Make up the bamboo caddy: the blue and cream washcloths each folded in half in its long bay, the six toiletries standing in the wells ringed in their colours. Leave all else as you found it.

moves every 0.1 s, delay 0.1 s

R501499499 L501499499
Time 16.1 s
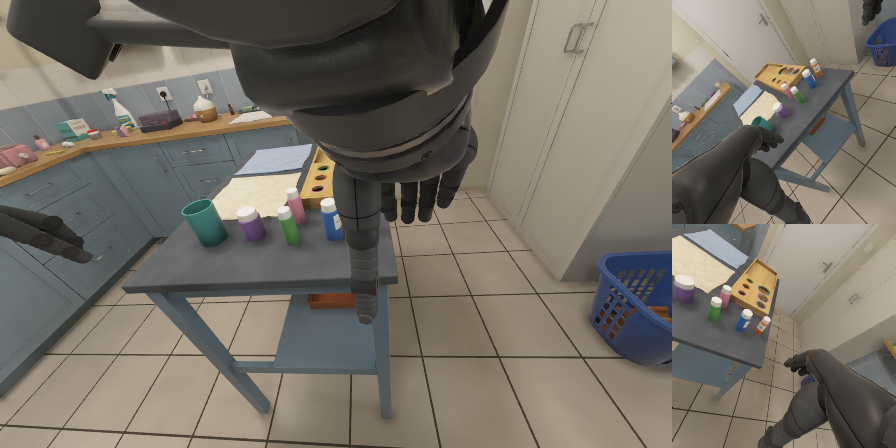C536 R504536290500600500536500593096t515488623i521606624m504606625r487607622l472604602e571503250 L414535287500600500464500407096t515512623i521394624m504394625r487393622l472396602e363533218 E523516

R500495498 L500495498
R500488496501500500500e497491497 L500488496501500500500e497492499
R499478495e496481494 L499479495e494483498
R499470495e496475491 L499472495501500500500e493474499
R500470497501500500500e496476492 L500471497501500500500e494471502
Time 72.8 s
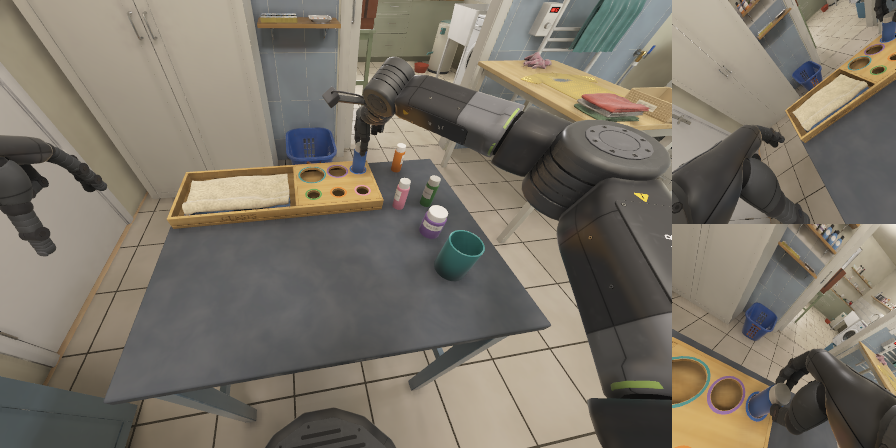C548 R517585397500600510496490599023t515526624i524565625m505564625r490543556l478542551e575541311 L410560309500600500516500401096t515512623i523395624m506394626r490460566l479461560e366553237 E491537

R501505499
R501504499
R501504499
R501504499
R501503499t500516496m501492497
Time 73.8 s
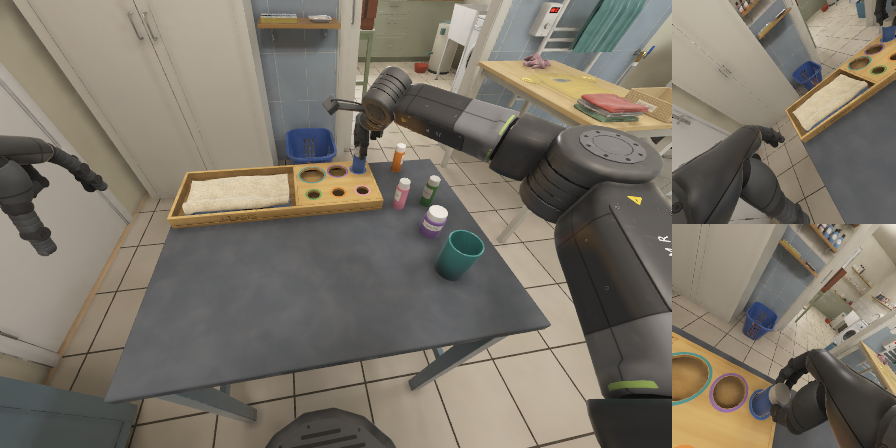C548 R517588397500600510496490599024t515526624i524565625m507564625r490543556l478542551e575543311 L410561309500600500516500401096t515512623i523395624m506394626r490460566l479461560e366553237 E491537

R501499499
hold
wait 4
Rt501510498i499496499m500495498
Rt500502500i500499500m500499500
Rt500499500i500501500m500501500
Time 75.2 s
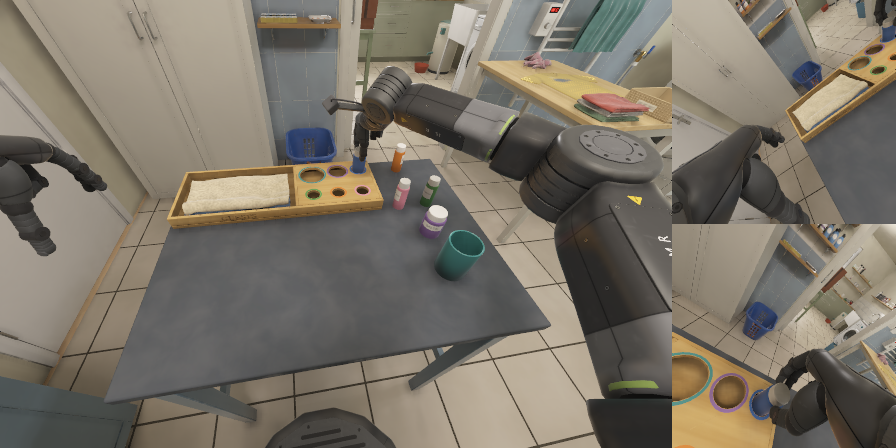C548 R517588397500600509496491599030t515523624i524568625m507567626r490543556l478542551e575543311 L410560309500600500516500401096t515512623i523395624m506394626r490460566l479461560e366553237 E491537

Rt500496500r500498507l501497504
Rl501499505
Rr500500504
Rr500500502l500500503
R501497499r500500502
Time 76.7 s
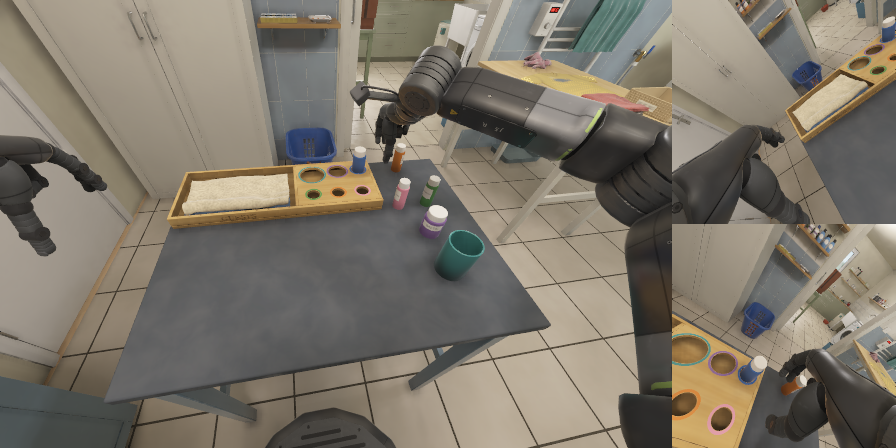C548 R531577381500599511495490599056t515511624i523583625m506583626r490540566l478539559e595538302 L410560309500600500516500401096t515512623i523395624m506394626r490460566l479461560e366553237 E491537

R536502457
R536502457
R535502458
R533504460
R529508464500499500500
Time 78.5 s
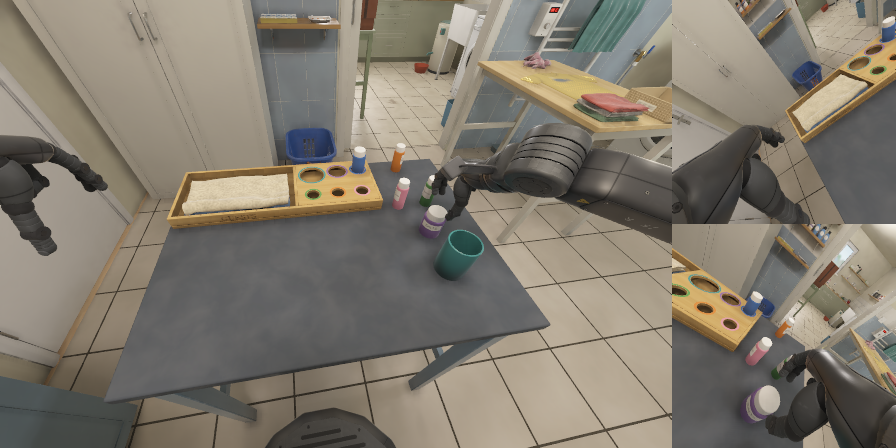C548 R559587348499599510493490599057t515511624i523583625m506583626r490540566l478539559e626547272 L410560309500600500516500401096t515512623i523395624m506394626r490460566l479461560e366553237 E491537

hold
hold
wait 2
R499502498
R498506497
R498512496
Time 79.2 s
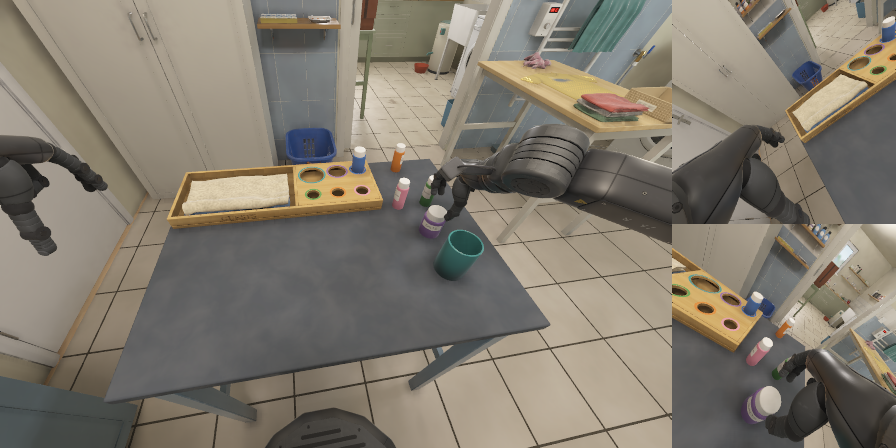C548 R558588348499599510493490599057t515511624i523583625m506583626r490540566l478539559e626547272 L410560309500600500516500401096t515512623i523395624m506394626r490460566l479461560e366553237 E491537

R498516497e500500500
R499515498
R499510499
R500506498
hold
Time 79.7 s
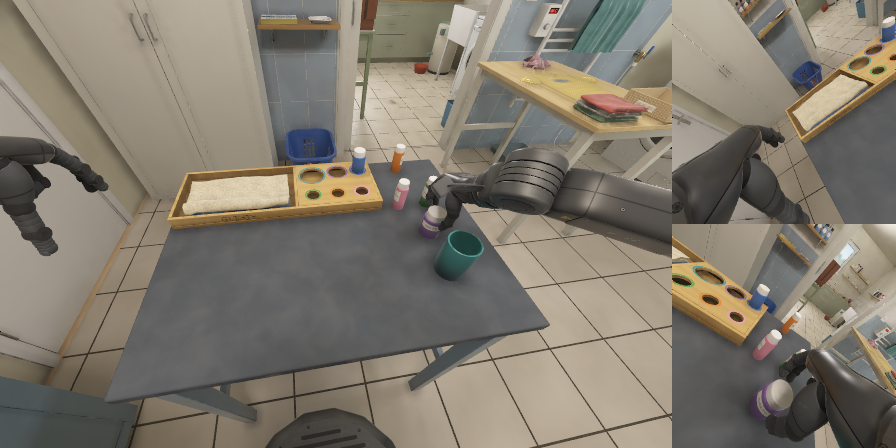C548 R558594347499599510493490599057t515511624i523583625m506583626r490540566l478539559e626548273 L410561309500600500516500401096t515512623i523395624m506394626r490460566l479461560e366553237 E491537

hold
Rt500504500i500497500m500497500
Rt500506500i500495500m500495500
Rm500494500
Rt500504500i500495500m500494500
Rt500504500i500495500m500494500
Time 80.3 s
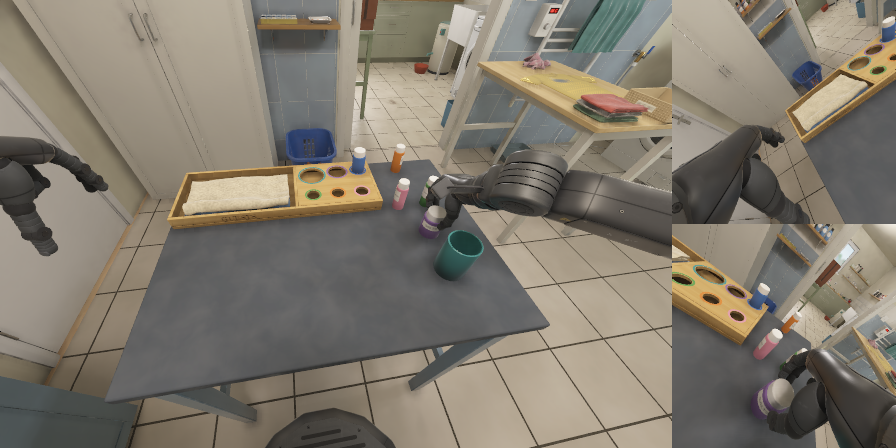C548 R558595347499599510493490599046t515517624i523578625m506577626r490540566l478539559e626548273 L410561309500600500516500401096t515512623i523395624m506394626r490460566l479461560e366553237 E491537

Ri500495500m500494500
Rt500504500i500495500m500494500
Rt500499500i500495500m500499499
Rt500504499i500498499m500497498
Rt500512498i500496499m500495498r500501498l501500498
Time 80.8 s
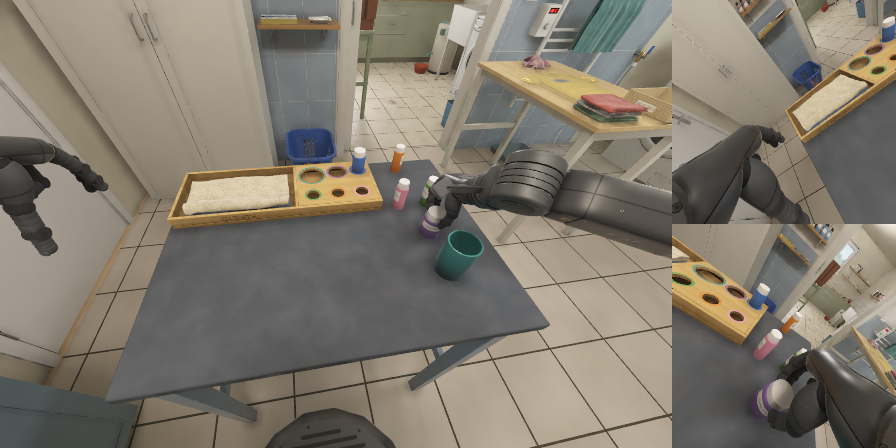C548 R558595347499599510493490599039t515518625i524572626m506572626r490540566l478539559e626548273 L410561309500600500516500401096t515512623i523395624m506394626r490460566l479461560e366553237 E491537

Rt501517497i499495499m500493498r500500497
Rt500509498i500497499m500496499r500500497l501500497
Rt500505499i500498499r500500497
Rr500500497l500500498
Rr500501498l500501498
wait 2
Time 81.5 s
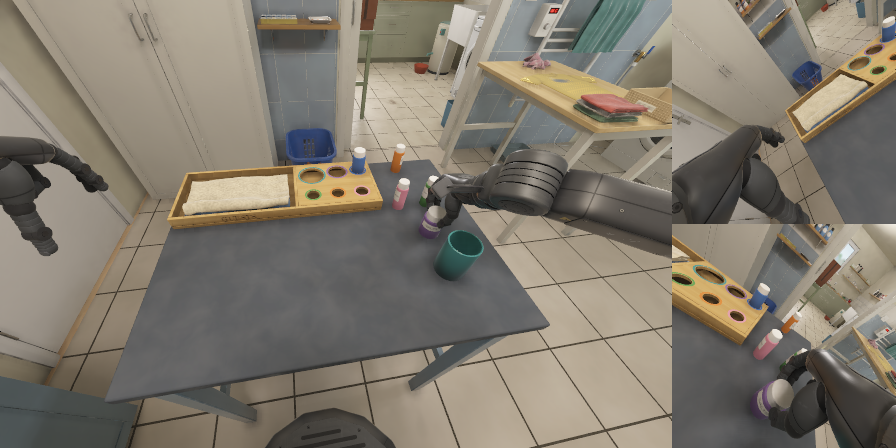C548 R558595347499599510493490599036t515521624i524572625m506571625r490541561l479540555e626548273 L410561309500600500516500401096t515512623i523395624m506394626r490460566l479461560e366553237 E491537

hold
hold
hold
hold
hold
hold
hold
hold
hold
Rt501505499i499497500
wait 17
Rm500497500
hold
hold
hold
hold
hold
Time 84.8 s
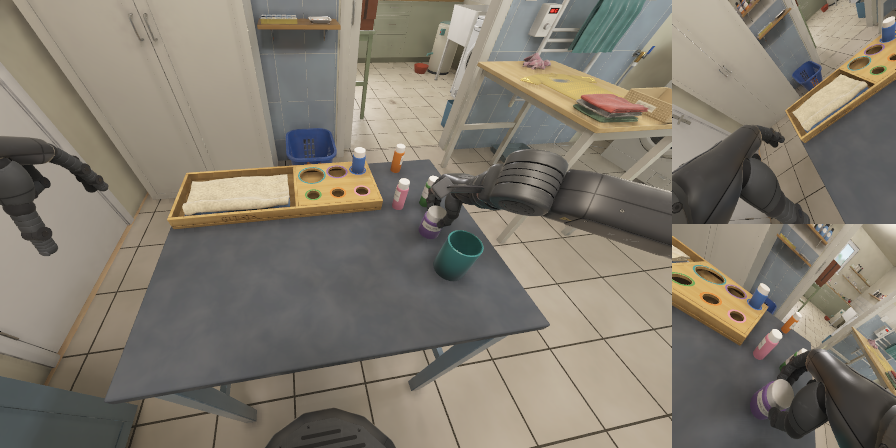C548 R558595347499599510493490599036t516521624i523572625m506571626r490541560l479541555e626548273 L410561309500600500516500401096t515512623i523395624m506394626r490460566l479461560e366553237 E491537

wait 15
R500494499
R500487499
R499475501t501507500i500496500m500496499r500501499
R496465503500499500500t501508499i500495499m500495498l500500499
R490457507t501510499m500494499r500501498
R484456512t500512498i499494499m500493499l500500498
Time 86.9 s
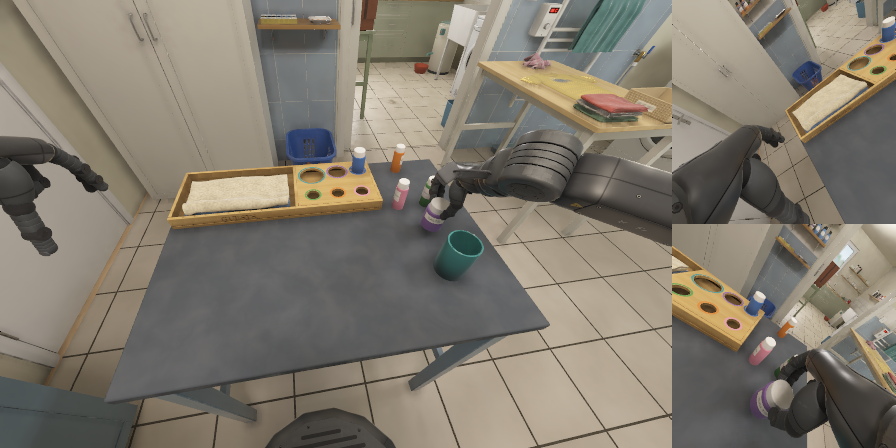C548 R557587347499599510493490599035t516521624i524571625m506571625r490542560l479541554e625546273 L410561309500600500516500401096t515512623i523395624m506394626r490460566l479461560e365553237 E491537

R477460519500499499500t500513497i499494499m500493498
R472466524t501515497i499493498m500492497
R466475528t501516497i499492498r500500499e469480533
R464483530501499500500t501517496m500491497l500501499
R461489532t501518496r500501499
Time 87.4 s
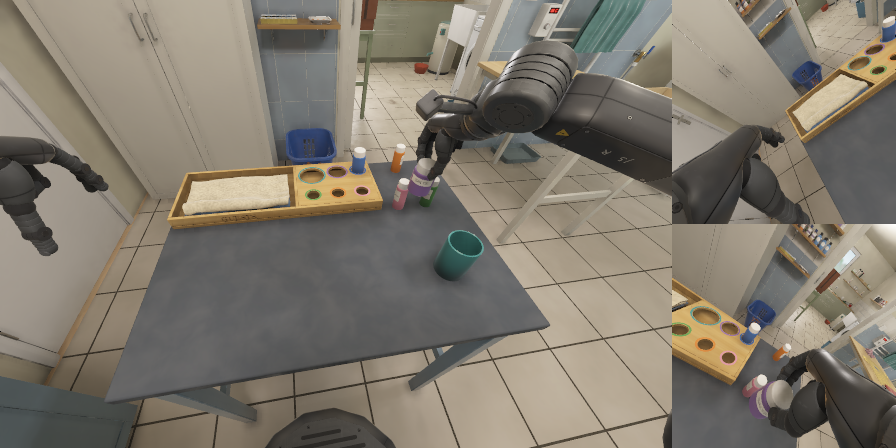C548 R545569358499600510491490599034t516521624i524570625m506570626r490542558l478541552e614537287 L410561309500600500516500401096t515512623i523395624m506394626r490460566l479461560e366553237 E491537

R460492533
R460494533501499500500
R460495533
R460496534i499492498r499500499l500500499
R460497534501499501500
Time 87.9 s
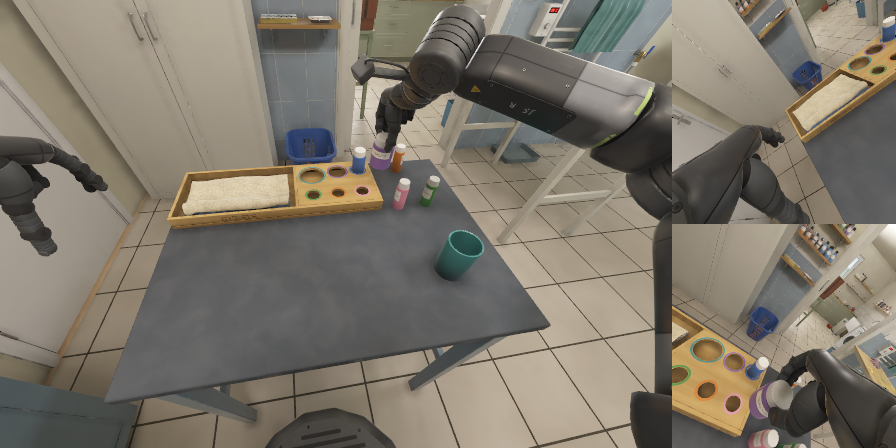C548 R525565375500600510489490599034t516521624i524570625m507570626r490543557l478542552e593532302 L410561309500600500516500401096t515512623i523395624m506394626r490460566l479461560e366553237 E491537

R462498533
R464500530501499500500
R472506524
R479512518
R490518511
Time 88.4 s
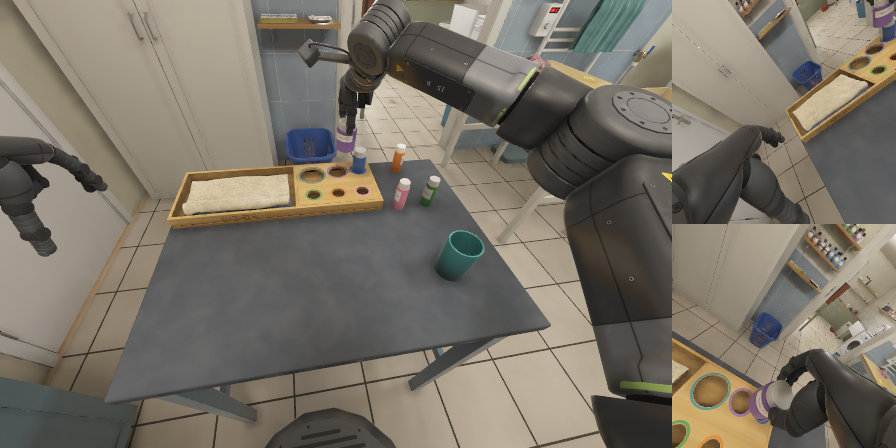C548 R505566390499600510488490599034t516521624i524570625m507570626r489543556l478542551e569532311 L410561309500600500516500401096t515512623i523395624m506394626r490460566l479461560e366553237 E491537

R496522505
R501524501
R501525499
R501523498
R501519499
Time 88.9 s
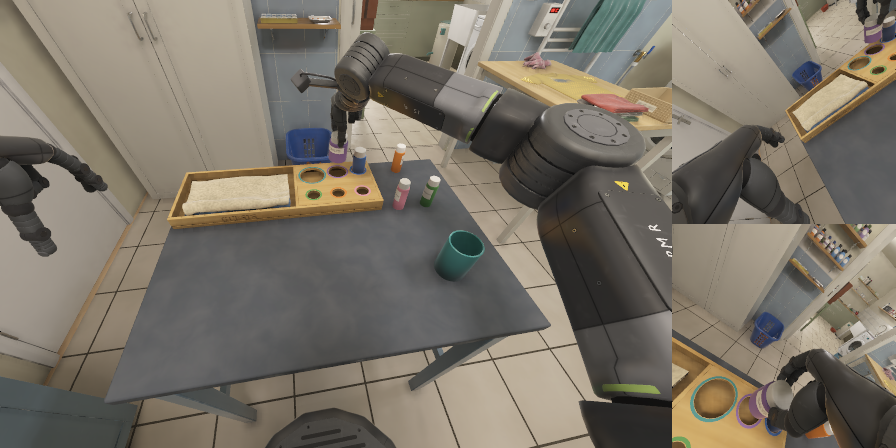C548 R502577394499599510488490599034t516521624i524570625m507570626r489543556l478542551e566538312 L410561309500600500516500401096t515512623i523395624m506394626r490460566l479461560e366553237 E491537

R502513499
R502508499
R501503499
hold
hold
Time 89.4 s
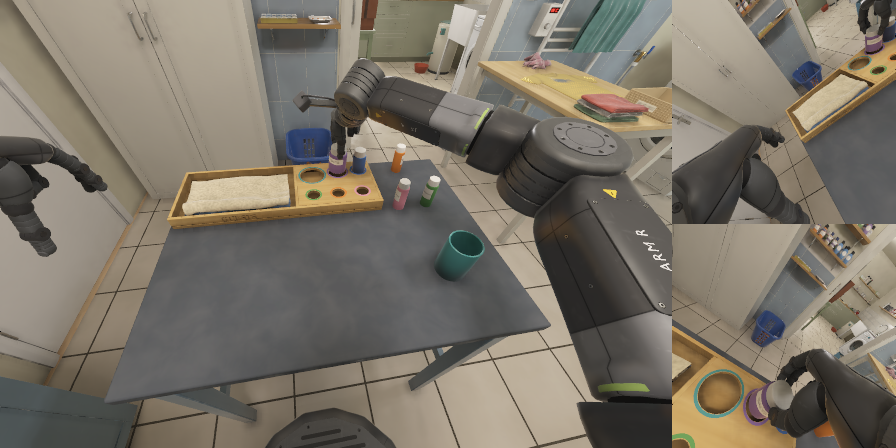C548 R502584394499599511488489599034t516521624i524570625m507570626r489543556l478542551e567541313 L410561309500600500516500401096t515512623i523395624m506394626r490460566l479461560e366553236 E491537

hold
hold
hold
R502498499
hold
hold
R502499499
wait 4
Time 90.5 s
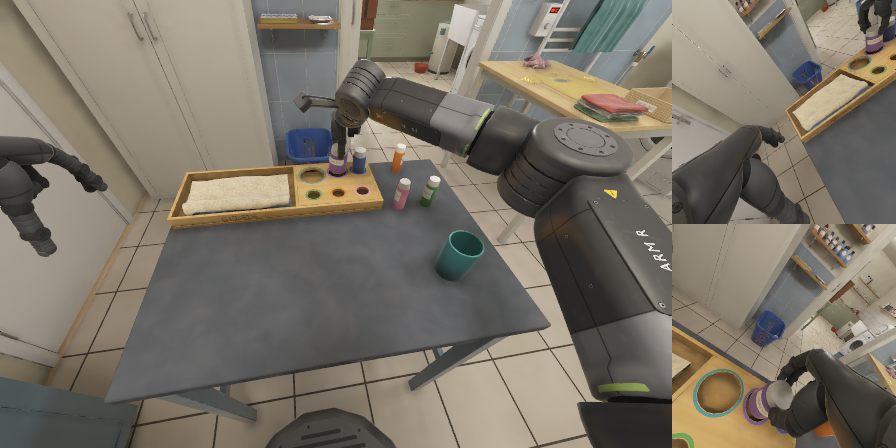C548 R503584394499599511488489599034t516521624i524570625m507570626r489543556l478542551e567541313 L410561309500600500516500401096t515512623i523395624m506394626r490460566l479461560e366553237 E491537

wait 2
R501501498
R501503498
R502505498
R502504499
R501504499
R501504499
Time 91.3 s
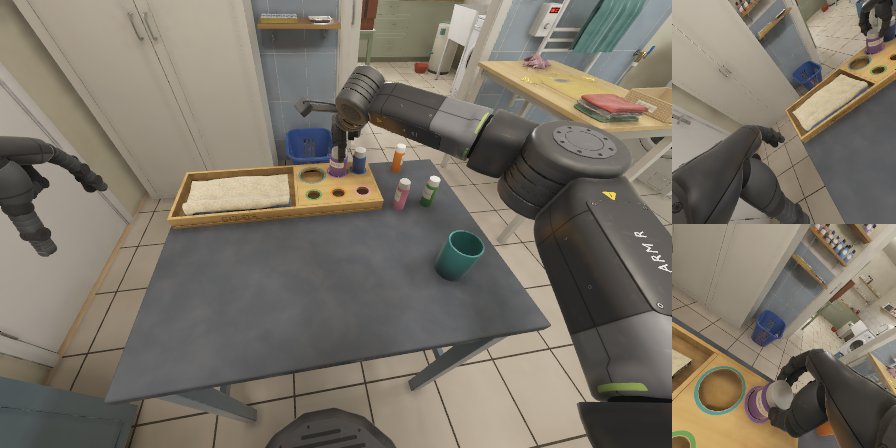C548 R503586393499599511488489599034t516521624i524570625m507570626r489543556l478542551e567542313 L410561309500600500516500401096t515512623i523395624m506394626r490460566l479461560e366553237 E491537

R501505498
R501505499
R501504499
R501504499
R501504499
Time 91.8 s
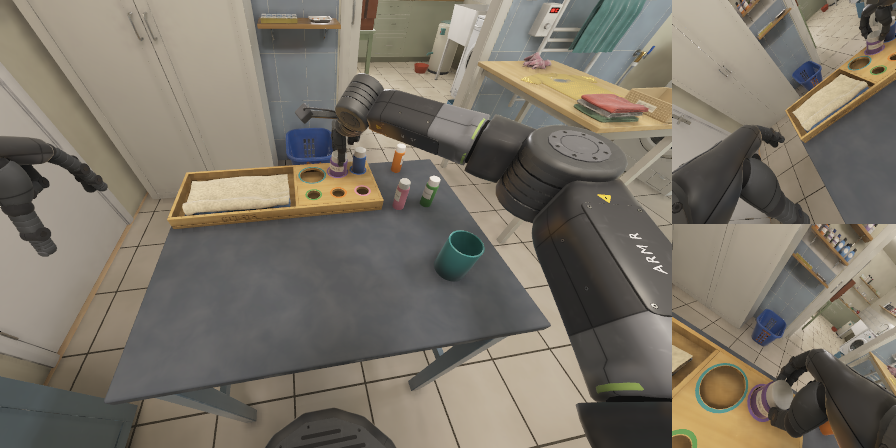C548 R503590393499599510488490599034t516521624i524570625m507570626r489543556l478542551e567544313 L410561309500600500516500401096t515512623i523395624m506394626r490460566l479461560e366553237 E491537

R501505499
R501504499
R501504499
R501504499
hold
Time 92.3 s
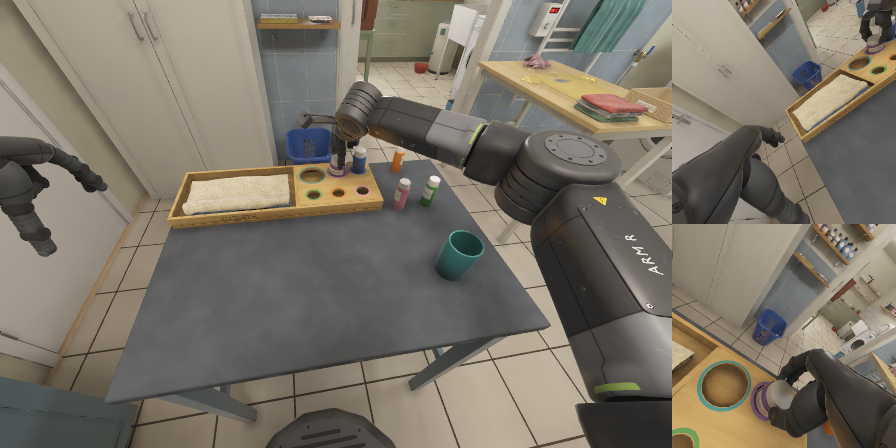C548 R503592394499599511488489599034t516521624i524570625m507570626r489543556l478542551e568545313 L410561309500600500516500401096t515512623i523395624m506394626r490460566l479461560e366553237 E491537

R502498499
R502498499
hold
hold
R501499499
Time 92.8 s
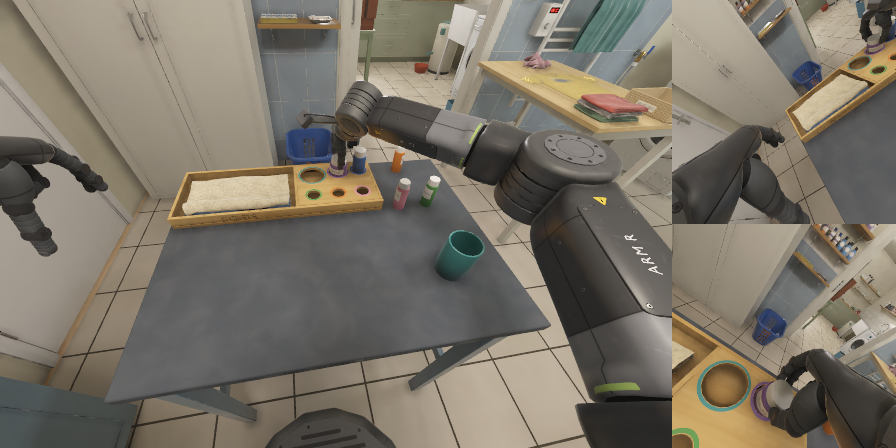C548 R503592393499599510488490599034t516521624i524571625m507570626r489543556l478542551e568545313 L410561309500600500516500401096t515512623i523395624m506394626r490460566l479461560e366553237 E491537

hold
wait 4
Rt501513498i499494499m499493498
Rt500504500i500498500m500498500
Rt500499500i500501500m500501500
Rt500499500i500501500m500502500
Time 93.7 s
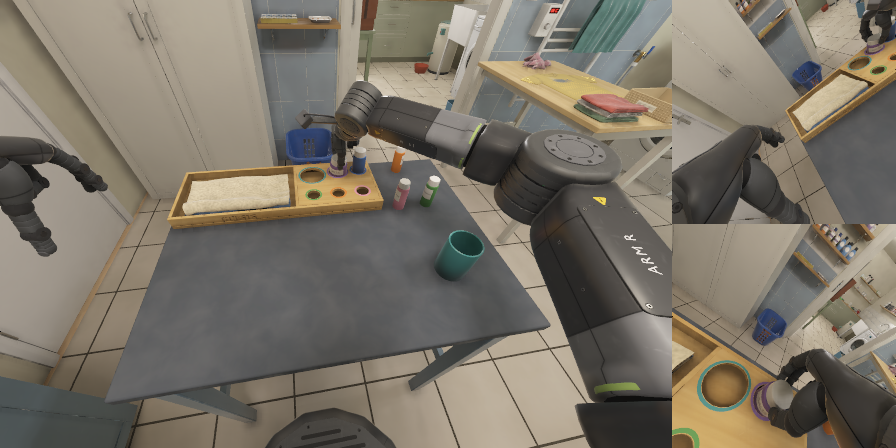C548 R503592394499599510488490599035t516521624i524571625m506570626r489543556l478542551e567545313 L410561309500600500516500401096t515512623i523395624m506394626r490460566l479461560e366553237 E491537

Rt500498500i500502500m500502500
Rt500498500i500502500m500502500
Rt500494500i500506500m500508500r500499502l500499501
Rt499492500i500509500m500509500l501499504
Rt499495500i500506500m500507499r500498506l501499503
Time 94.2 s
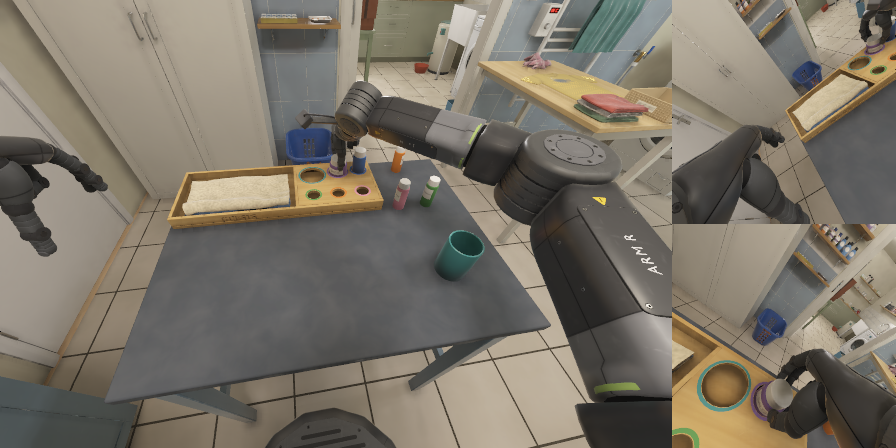C548 R503592393499599510488490599043t516517625i524575625m506575626r490542557l478541551e567545313 L410561309500600500516500401096t515512623i523395624m506394626r490460566l479461560e366553237 E491537

Rm500502499r500499504l501499505
hold
Rr500500502l500500503
R501497499l500500502
R501492499500499500500r500500502
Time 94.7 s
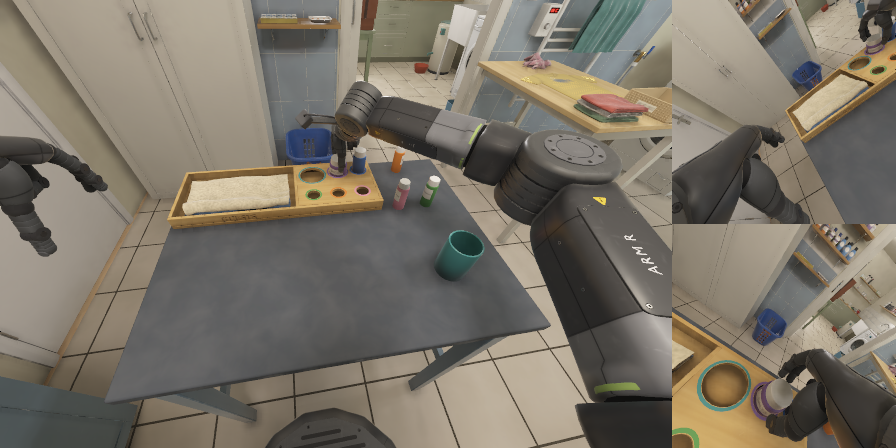C548 R503592393499599511488489599054t515512625i524581625m506581625r490541562l478540557e568545313 L410561309500600500516500401096t515512623i523395624m506394626r490460566l479461560e366553237 E491537

R501485498r500500502l501500501
R503476497500499501500r500500502l501500501
R506470493t500497500i500503500m500504500
R514470485500498500500t500491500i500509500m500509500r500500501
R521475477t500488500i500512500m500512500
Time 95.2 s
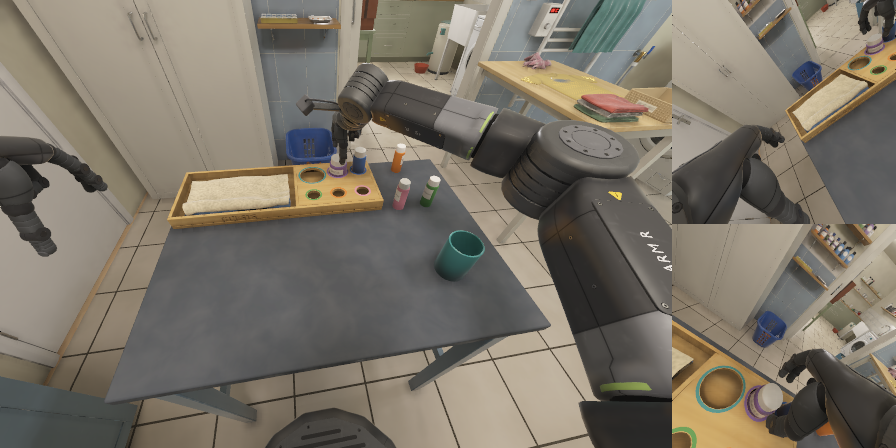C548 R503584392499599510487489599055t515512625i524582625m506582625r490541565l479540559e569541312 L410561309500600500516500401096t515512623i523395624m506394626r490460566l479461560e366553237 E491537

R529484468500498500500
R533493461500498501500
R537498457500498500500
R537500457500498500500
R537501456499498500500
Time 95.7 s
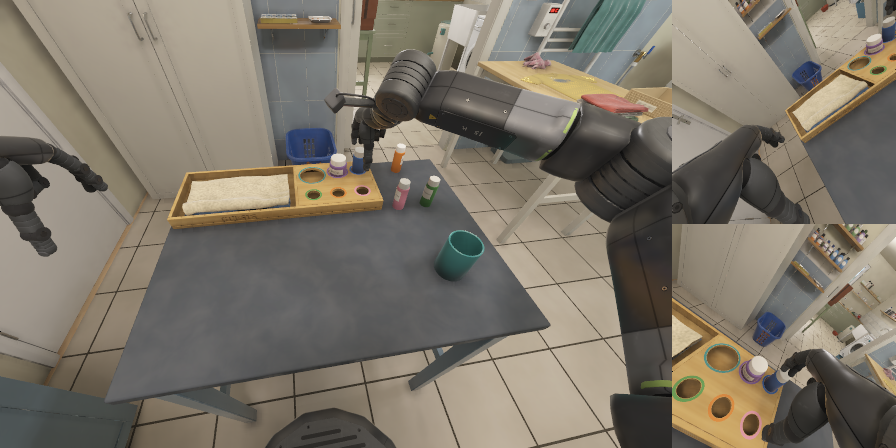C548 R517577376498599512483488598079t515500625i524594625m506594625r490541566l479540559e590538305 L410561309500600500516500401096t515512623i523395624m506394626r490460566l479461560e366553237 E491537

R537502456499497500500
R537501456
R537501456499498500500
R536501457499498501500
R537502456499498500500
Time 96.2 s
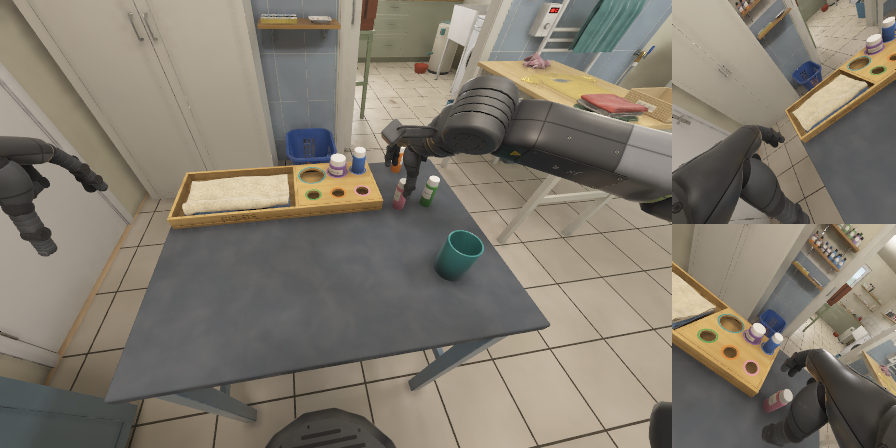C548 R536577355498599512480488597079t515500624i524594625m506594625r490541566l479540559e613541289 L410561309500600500516500401096t515512623i523395624m506394626r490460566l479461560e366553237 E491537

R537502456500498500500
R537502456500498500500
R535502458499498500500
R534503460499498500500
R528505467499498500500
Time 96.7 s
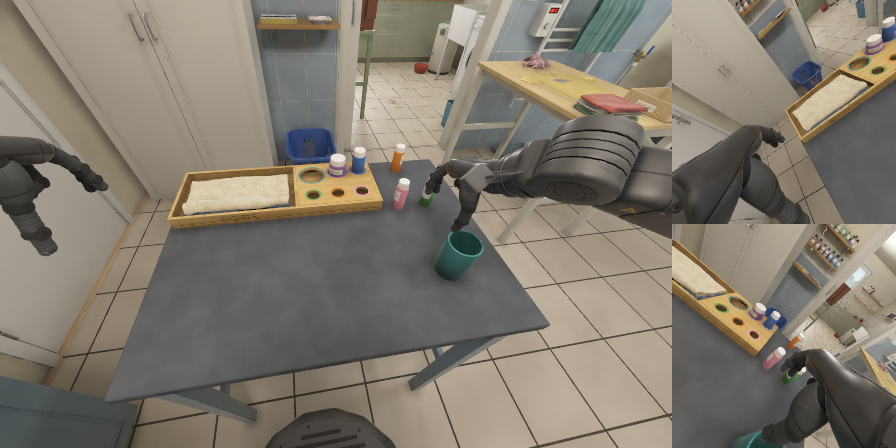C548 R554579334497599512476487596079t515500624i524594625m506594625r490541566l479540559e630546265 L410561309500600500516500401096t515512623i523395624m506394626r490460566l479461560e365553237 E491537

R521507474
R512507484500499500500
R506506492
hold
hold
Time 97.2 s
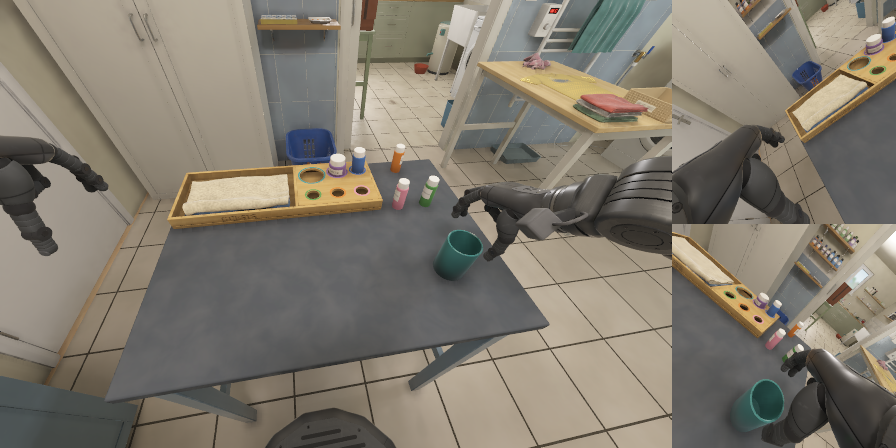C548 R564582323497599512474487596079t515500624i524594625m506594625r490541566l479540559e635551248 L410561309500600500516500401096t515512623i523395624m506394626r490460566l479461560e365553237 E491537

hold
hold
hold
R499500499
R499500500
hold
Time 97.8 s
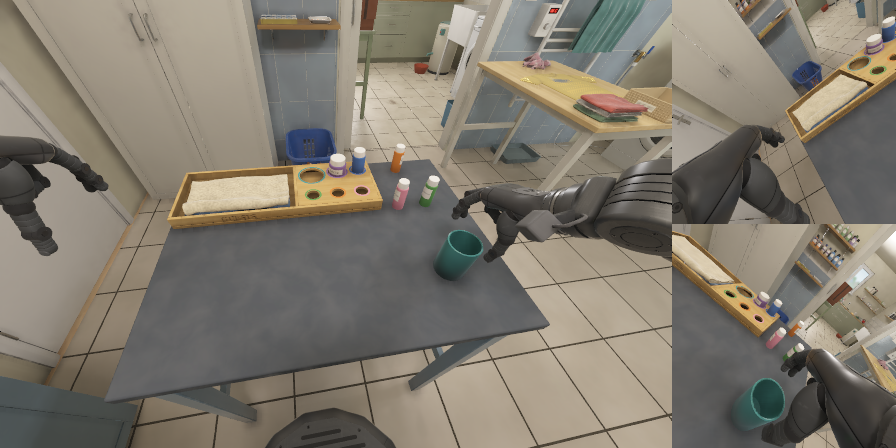C548 R563582322497599512474488596079t515500624i524594625m506594625r490541566l479540559e635551248 L410561309500600500516500401096t515512623i523395624m506394626r490460566l479461560e365553237 E491537

hold
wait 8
R498502498
R496506496
R496513496
R497517497
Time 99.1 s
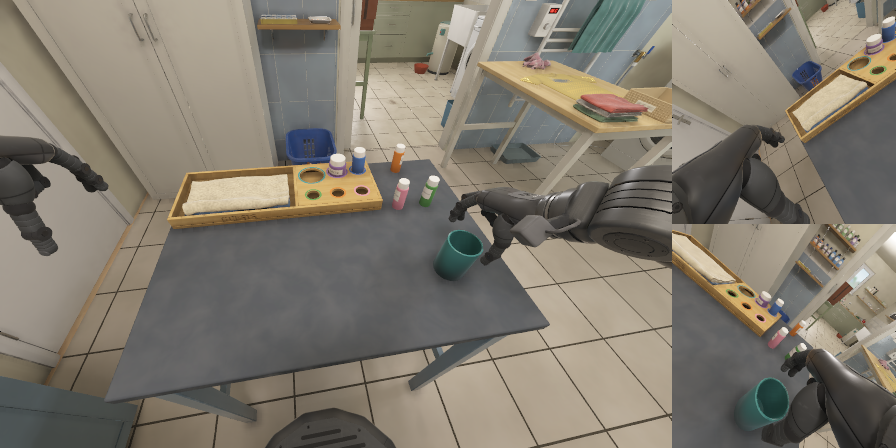C548 R562584322497599512474488596079t515500624i524594625m506594625r490541566l479540559e635551248 L410561309500600500516500401096t515512623i523395624m506394626r490460566l479461560e365553237 E491537

R499517498
R500512498
R500506499
hold
hold
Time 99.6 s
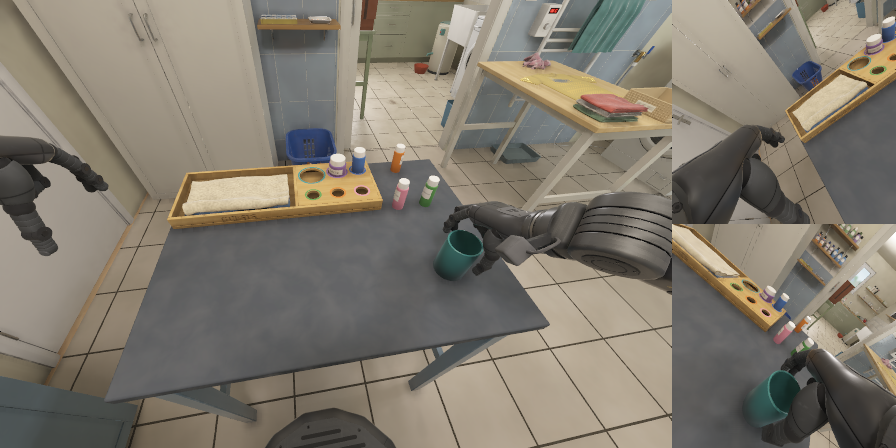C548 R562591321497599512474488596079t515500624i524594625m506594625r490541566l479540559e635551247 L410561309500600500516500401096t515512623i523395624m506394626r490460566l479461560e365553237 E491537

Rt500502500i500497500m500497500
Rt500504500i500495500m500495500
Rt500504500i500495500m500495500
Rt500504500i500495500m500495500
Rt500504500i500495500m500495500
Rt500504500i500495500m500495500
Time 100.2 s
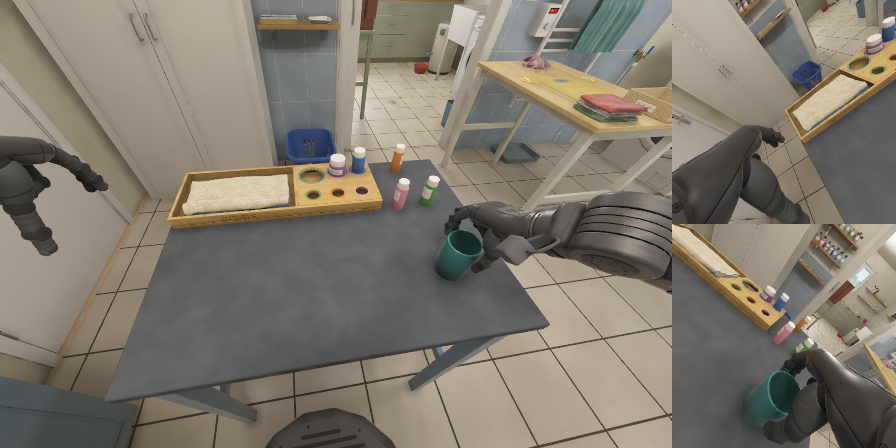C548 R562591321497599512474488596068t515504624i524587625m506587625r490541566l479540559e635551247 L410561309500600500516500401096t515512623i523395624m506394626r490460566l479461560e365553237 E491537

Rt500504500i500495500m500495500
Rt500504500i500495500m500495500
Rt500504500i500499500m500495500
Rt500506500i499498500m500498500
R500500499t501512500i499494500m500496499r500500497l500500498
Rt501518498i499491499m500492498
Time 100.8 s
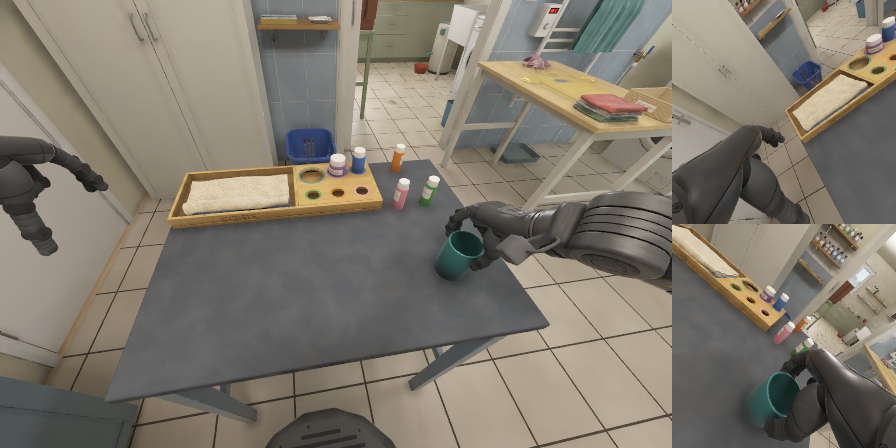C548 R562591321497599512474488596060t515508624i524583625m506582625r490541566l479540559e635551247 L410561309500600500516500401096t515512623i523395624m506394626r490460566l479461560e366553237 E491537

Rr500500497l501500497
Rt501518498i499490499m500490498r500500497
Rl501501498
Rr500500497l500500498
hold
Rr500501497l500500498
hold
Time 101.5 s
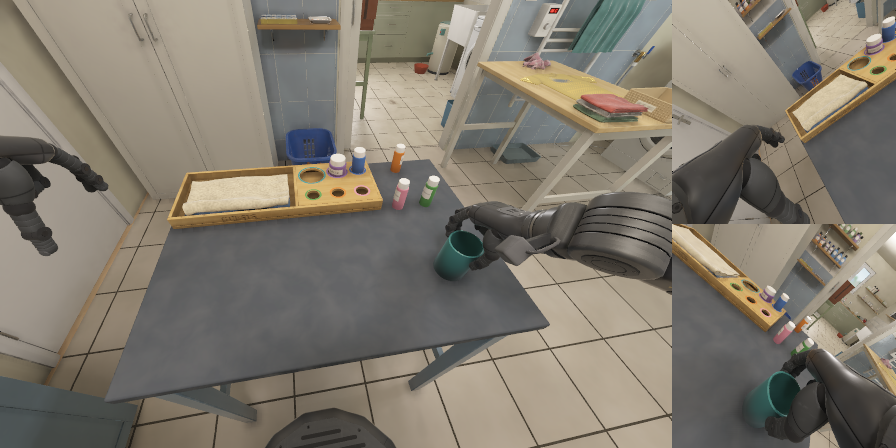C548 R562591321497599512474488596057t515510624i524582625m506582625r490540559l479540554e635551247 L410561309500600500516500401096t515512623i523395624m506394626r490460566l479461560e366553237 E491537

Rt500518498r500501498l500501498
R499495500
R498490502
R492484508500500500500r500501499l500501499
R484481514
R474480522e487487546
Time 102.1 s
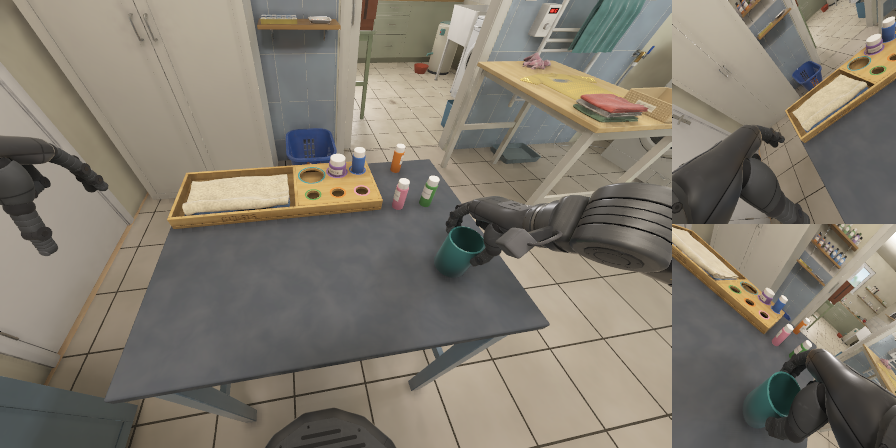C548 R561588323496599512475488596057t515509624i524582625m506582625r490542557l478541552e635551250 L410561309500600500516500401096t515512623i523395624m506394626r490460566l479461560e365553237 E491537

R466481529e481482553
R460482534
R458484536500501500500
R457484537
R458485536
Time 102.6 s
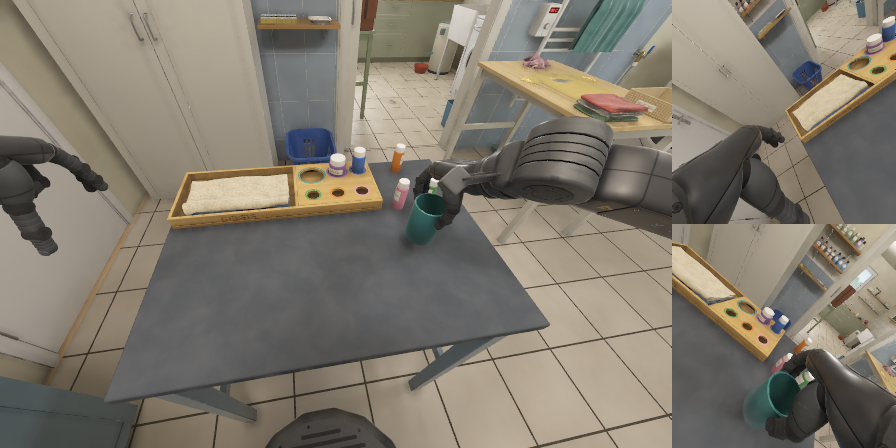C548 R546580335497599511474488596057t515509624i524582625m506582625r490542556l478542551e624543276 L410561309500600500516500401096t515512623i523395624m506394626r490460566l479461560e366553237 E491537

R459486535501501500500
R459485535
R458485536
R458485537
R459486536
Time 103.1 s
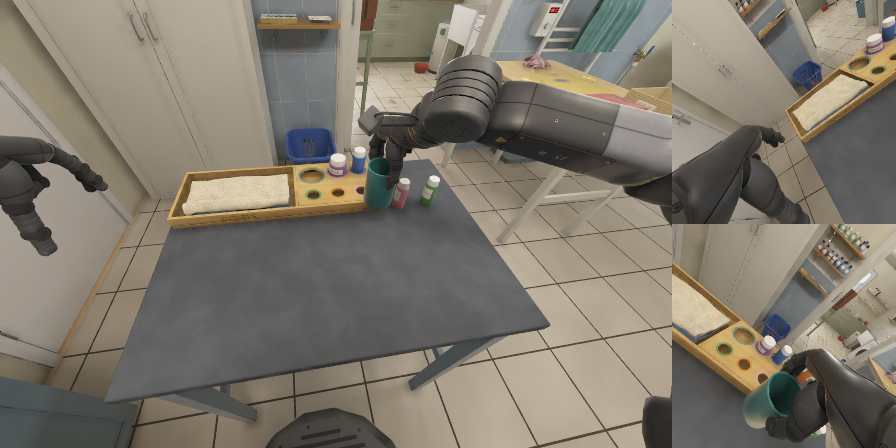C548 R522572356497599511476489596057t515509624i524582625m506582625r490542556l478542551e602536297 L410561309500600500516500401096t515512623i523395624m506394626r490460566l479461560e366553237 E491537

R459486536501501500500e451488523
R459487536
R459489536
R460494536
R462498535501501500500
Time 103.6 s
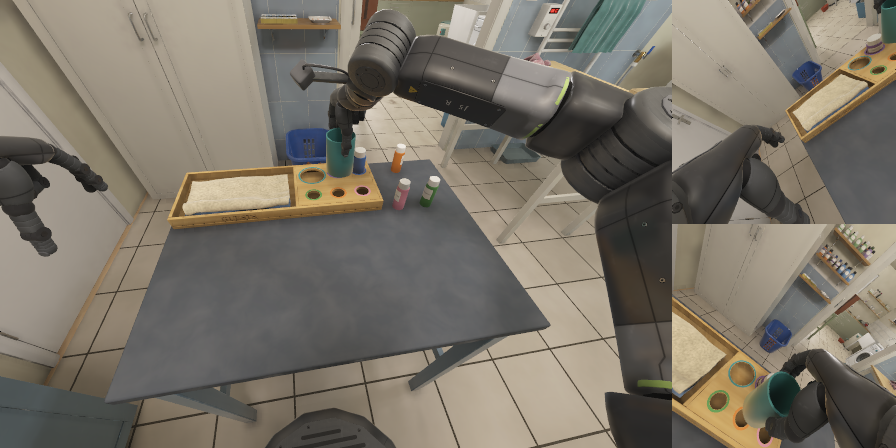C548 R500566375498599511477489597057t515509624i524582625m506582625r490542556l478542551e577531309 L410561309500600500516500401096t515512623i523395624m506394626r490460566l479461560e366553237 E491537

R469504529
R477510522
R488517513
R496523506
R500524502
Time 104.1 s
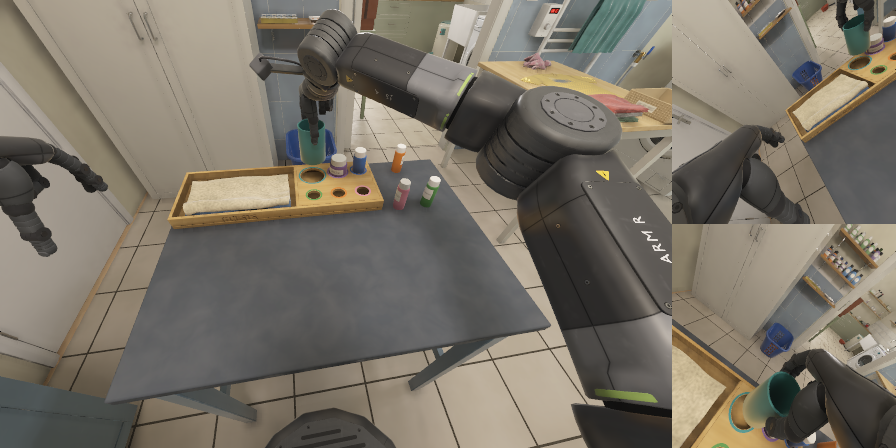C548 R485570388498599511478489597057t515509624i524582625m506582625r490542556l478542551e556534312 L410561309500600500516500401096t515512623i523395624m506394626r490460566l479461560e366553237 E491537

R501522500
R502516499
R502510499
R501504499
hold
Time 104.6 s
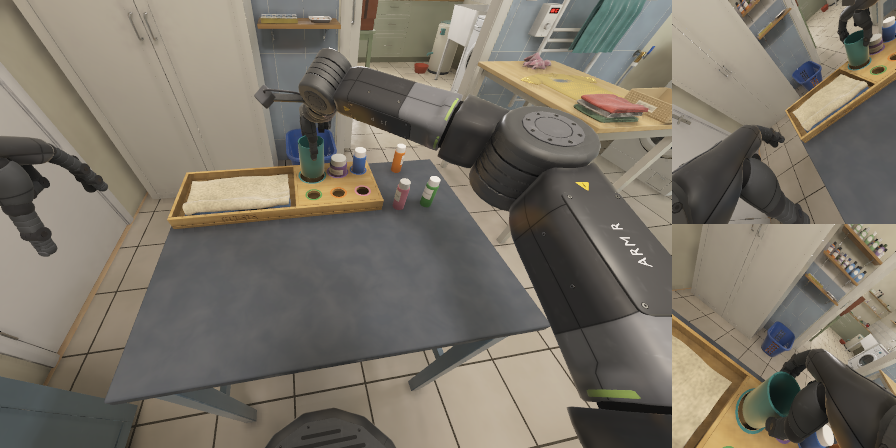C548 R485580389498599511478488597057t515509624i524582625m506582625r490542556l478542551e556539313 L410561309500600500516500401096t515512623i523395624m506394626r490460566l479461560e366553237 E491537

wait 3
Rt502518498i500491499r500501499
R502498499
R503498499
hold
hold
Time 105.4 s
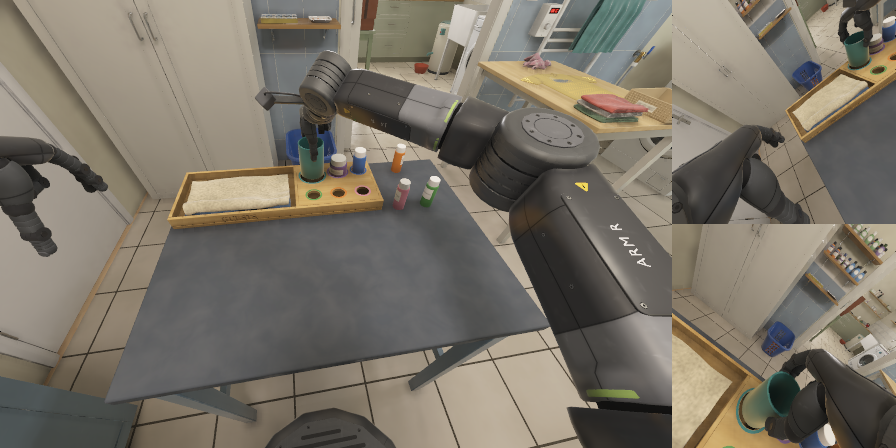C548 R485580389498599512478488597057t515509624i524581625m507582625r490543556l478542551e557539313 L410561309500600500516500401096t515512623i523395624m506394626r490460566l479461560e366553237 E491537

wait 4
R501499499
R500501499
R499503499
R499505499
R500505499
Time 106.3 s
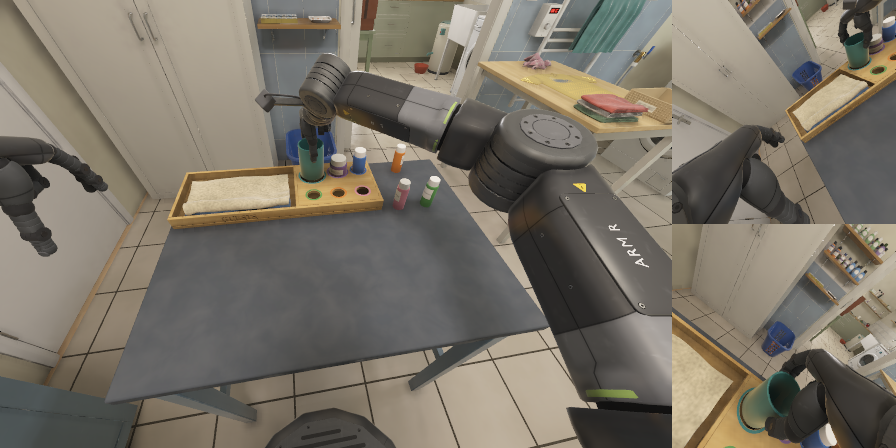C548 R484581389498599512478488597057t515509624i525581625m507582625r490543556l478542551e556540313 L410561309500600500516500401096t515512623i523395624m506394626r490460566l479461560e366553237 E491537

R501505498
R501504498
R502505499
R502505500
R501505499
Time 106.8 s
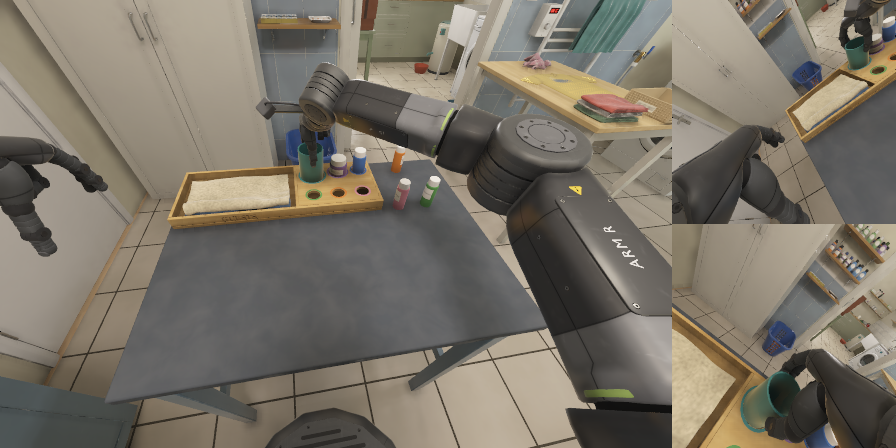C548 R484585389498599512478488597057t515509624i525581625m507582625r490543556l478542551e557541313 L410561309500600500516500401096t515512623i523395624m506394626r490460566l479461560e366553237 E491537

R501504499
R501504499
R501505499
R501505499
R501505499
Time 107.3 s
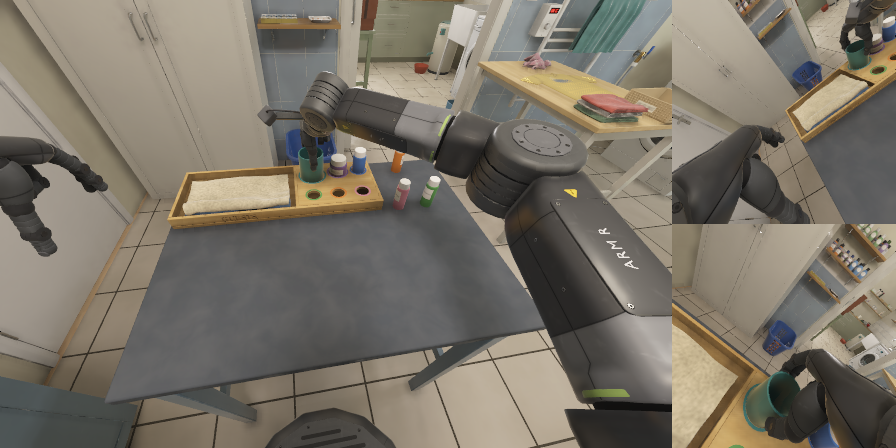C548 R484588389498599512478488597057t515509624i525581625m507582625r490543556l478542551e557543314 L410561309500600500516500401096t515512623i523395624m506394626r490460566l479461560e366553237 E491537

R501504499
hold
hold
R501499499
hold
hold
